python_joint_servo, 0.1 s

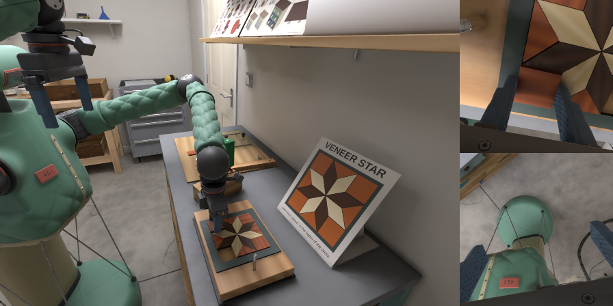R joints 137 55 -86 126 -43 105 -101, 429 -205 410, 0 0 -100, 0 -100 0, 110. L joints 108 11 -105 94 106 -77 100, 729 -166 59, 0 0 -100, 36 -93 0, 40. Torso joints 524. Camera 783 -668 553, -2 89 -45, 100 2 0
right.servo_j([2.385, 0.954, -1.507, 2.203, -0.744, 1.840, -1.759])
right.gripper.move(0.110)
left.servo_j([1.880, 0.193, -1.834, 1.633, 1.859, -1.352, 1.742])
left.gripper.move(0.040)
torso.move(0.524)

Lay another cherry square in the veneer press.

left.servo_j([1.878, 0.192, -1.835, 1.629, 1.857, -1.352, 1.739])
left.gripper.move(0.030)
